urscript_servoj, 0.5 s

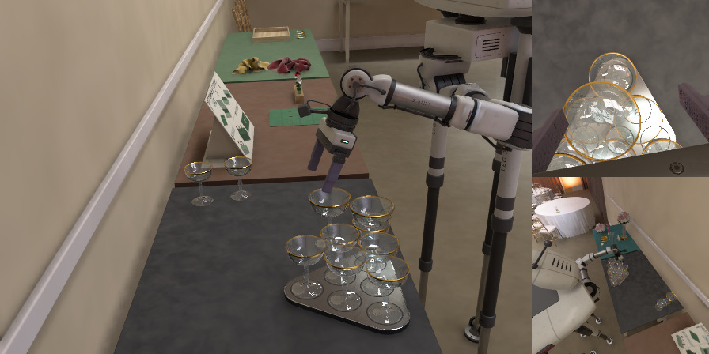R joints -84 92 71 113 89 87 -20, 705 200 305, 36 -6 -93, -16 -99 0, 110. Torso joints 662. Base. Camera 1163 1199 826, -28 -86 -43, -94 34 -6
servoj([-1.4686, 1.5970, 1.2413, 1.9642, 1.5446, 1.5137, -0.3455])
rq_move(0)
set_torso([0.662])
set_base([0.000, 0.000, 0.0000])

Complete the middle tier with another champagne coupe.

servoj([-1.2649, 1.6683, 1.2371, 2.0686, 1.5326, 1.5098, -0.6086])
set_torso([0.665])
set_base([0.000, 0.000, 0.0001])
